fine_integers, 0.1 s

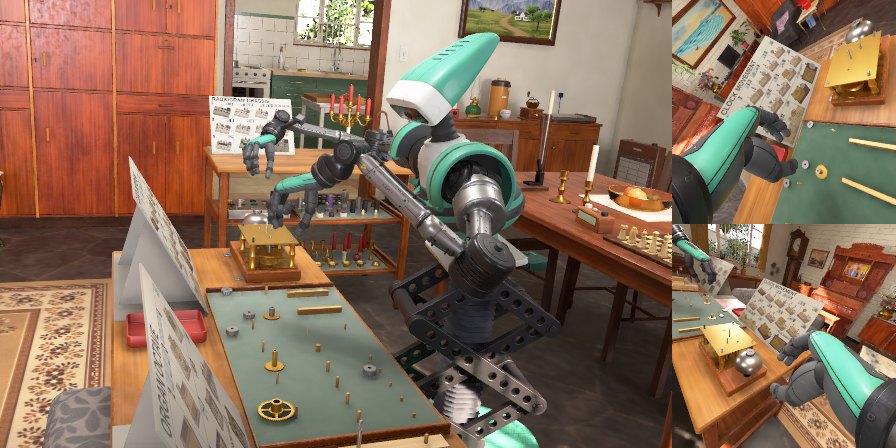R 541 -301 201, -4 52 -85, 72 61 34, 37, tips 15 21 124, 24 73 126, 6 73 125, -10 41 66, -21 40 59. L 497 259 206, 17 -1 -98, -80 58 -15, 36, tips 15 -22 124, 24 -73 125, 6 -72 125, -10 -40 67, -21 -39 60. Base. Camera 603 1579 595, -15 -95 -27, -99 13 8
54091,-30144,20096,-10754,-25914,-7017,3677,1506,2101,12450,2382,7272,12572,634,7284,12533,-967,4062,6560,-2106,3958,5913,49680,25884,20623,-13648,26612,-1380,3603,1537,-2162,12443,2373,-7281,12534,640,-7249,12506,-984,-4043,6654,-2142,-3889,6000,0,0,0

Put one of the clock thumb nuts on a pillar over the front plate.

54105,-30147,20012,-10757,-25909,-7006,3654,1498,2105,12448,2380,7269,12574,633,7214,12523,-969,4062,6561,-2170,3958,5859,47257,26769,20163,-15109,27076,-425,3603,1535,-2148,12442,2372,-7282,12532,715,-7175,12509,-1064,-4047,6600,-2119,-3890,6010,-8,13,1
